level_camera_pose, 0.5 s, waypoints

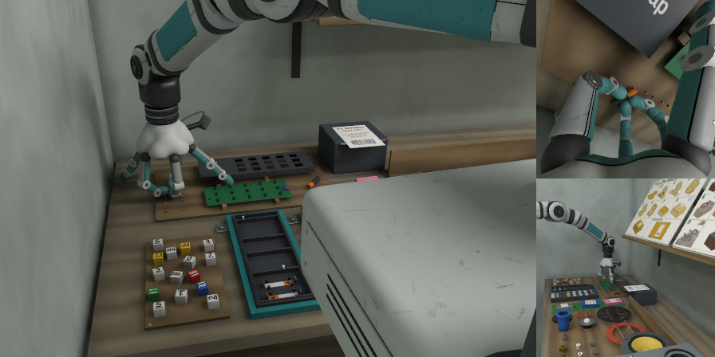R -191 460 836, 0 100 0, -12 0 -99, 8, tips 0 -11 133, 110 -36 132, 7 10 133, -7 11 133, -107 -35 134. Base. Camera 1289, 0 46 89, 100 0 0
R452615459500600500488500401008t500500500i500500500m500500500r500500500l500500500 B500500500

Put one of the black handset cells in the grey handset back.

R454609457500600500485500401005t500502499i498501502m499498499r501498498l499500498
